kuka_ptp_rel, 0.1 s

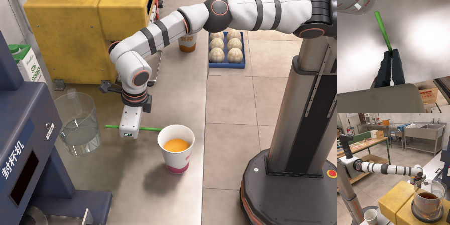R joints -33 103 37 -64 77 39, 297 -636 50, -7 -12 -99, -100 0 7, 8. Torso joints 743. Camera 903 -442 727, -69 -11 -71, -11 99 -5

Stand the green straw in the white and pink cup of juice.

PTP_REL {A1 6.68, A2 0.64, A3 4.57, A4 -7.30, A5 3.67, A6 3.66}
GRIP(8.9)
